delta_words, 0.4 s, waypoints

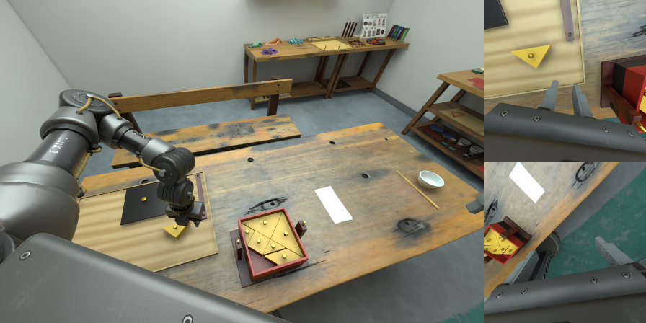R 549 341 162, 0 100 0, 96 0 -27, 110. L -181 621 264, 0 100 -1, 99 0 -13, 28. Base. Head 16 48. Camera 1551, 0 74 67, 100 0 0

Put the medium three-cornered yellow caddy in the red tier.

R near 1 tipaway 0 L left 100 down 66 away 31 tipaway 1 cw 1 B500500500
